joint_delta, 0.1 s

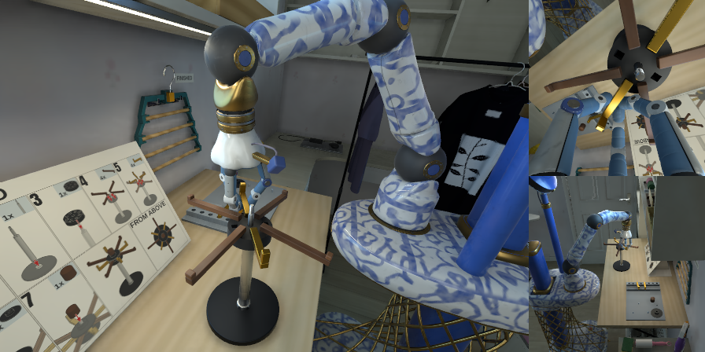R joints -22 30 29 85 -17 78 21, 420 298 1076, -6 -14 -99, 85 52 -13, 7, tips 0 -16 146, 6 7 143, -6 7 143. Torso joints 572. Base. Camera 278 676 1316, 24 -88 -41, -95 -30 9

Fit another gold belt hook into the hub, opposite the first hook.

R500500500500500500500493t500510495i496494496m504494497 B500500500
